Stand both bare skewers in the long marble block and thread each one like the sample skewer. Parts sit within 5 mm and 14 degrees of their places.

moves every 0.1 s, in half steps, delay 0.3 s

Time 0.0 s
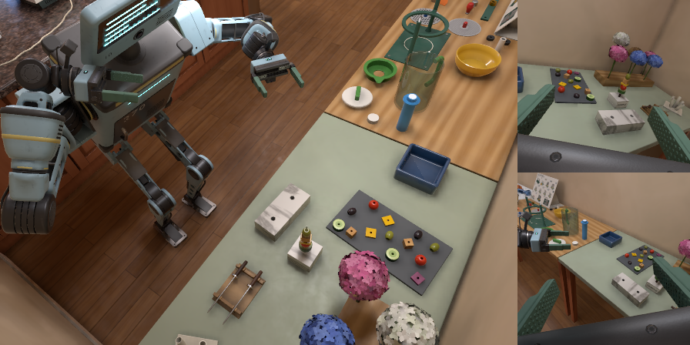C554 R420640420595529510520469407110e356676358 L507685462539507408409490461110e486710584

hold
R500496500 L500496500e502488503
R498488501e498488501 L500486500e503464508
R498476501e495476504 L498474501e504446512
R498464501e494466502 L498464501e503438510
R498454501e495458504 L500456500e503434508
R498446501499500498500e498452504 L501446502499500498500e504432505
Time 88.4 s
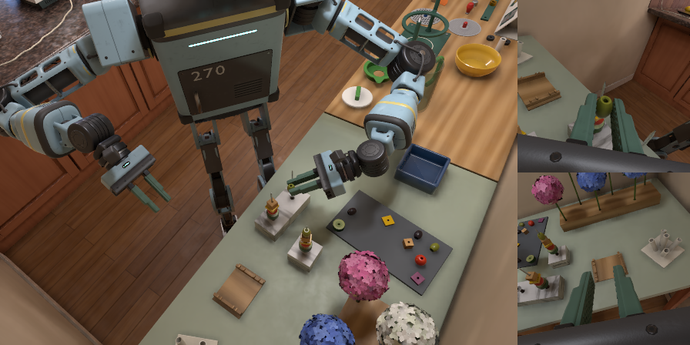C554 R436671357564557449438501422024e331650416 L506699382406532486485501599018e592665458

hold
L483488497501500498500e500486488
L466478494
L456480492499500497500
L455494494
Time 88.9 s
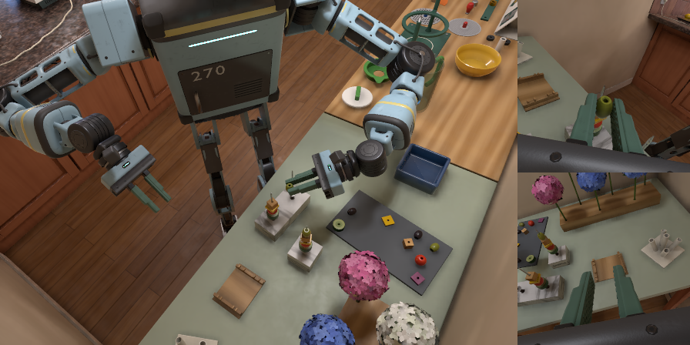C554 R436671357564557449438501422024e331650416 L505698382406530485484500599018e592666458

L464502495
L474508496
L488512497
L496516500
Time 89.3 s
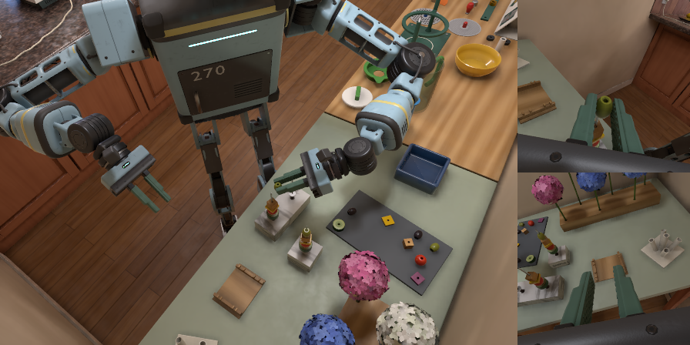C554 R436671357564557449438501422024e331650416 L496695381406532485484500599018e590664453

L500520500
L500522500
L500530500
L501538498
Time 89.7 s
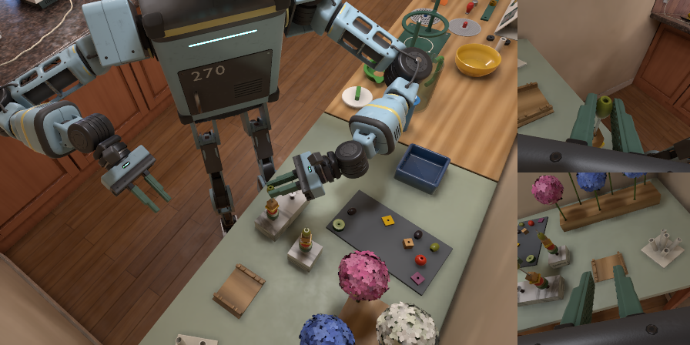C554 R436671357564557449438501422024e331650416 L493697380406532485484500599018e588666451

L500538500
L500528500500498500513
L500516500
L500506500500500500500
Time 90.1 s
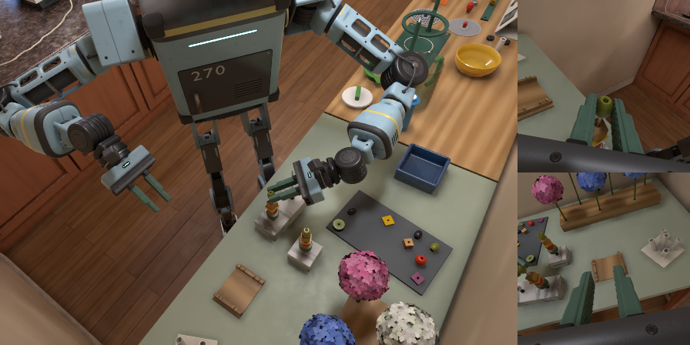C554 R436671357564557449438501422024e331650416 L493704380406532485484500599018e587669452

L500500500
hold
hold
L524490503e515484509
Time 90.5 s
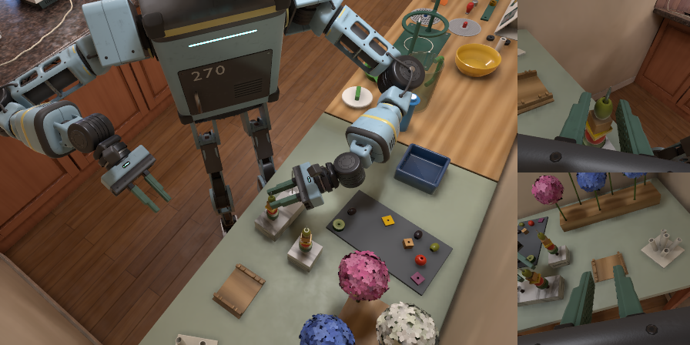C554 R436671357564557449438501422024e331650416 L493708380406532484483500599031e586672452

L544484508500496496518
L540488510503488488500
L532500510505480484500
L547522503505474484500
L571544494505470484500
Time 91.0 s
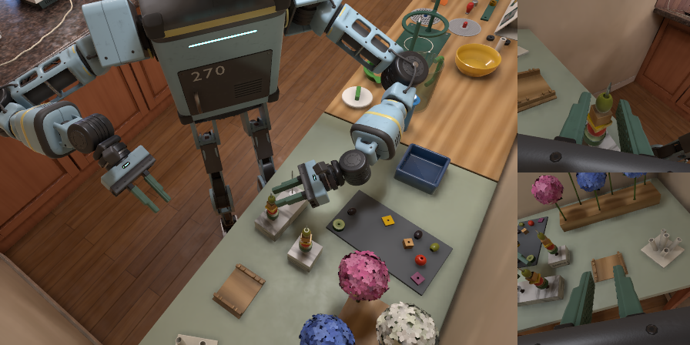C554 R436671357564557449438501422024e331650416 L498706381407533483482500598037e589668454

L588554490505472487500
L593556488506472490500
L597554490507472488500
L598548491508474486500
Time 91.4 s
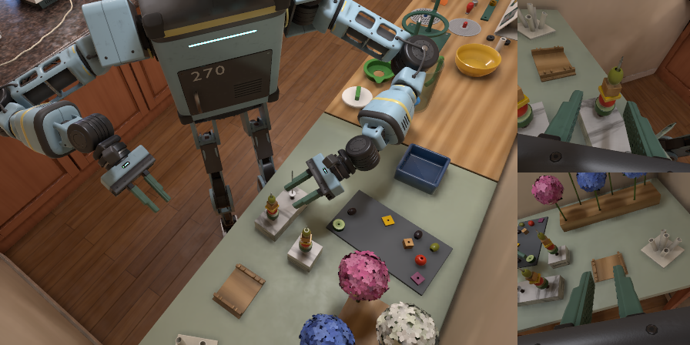C554 R436671357565557449438501422024e331650416 L509710382416545468464500593049e595662461

L590540493508476486500e513476517
L578532495508478486500e511472509
L557520494507484488500e509480505
L536514498505490491500e505490503
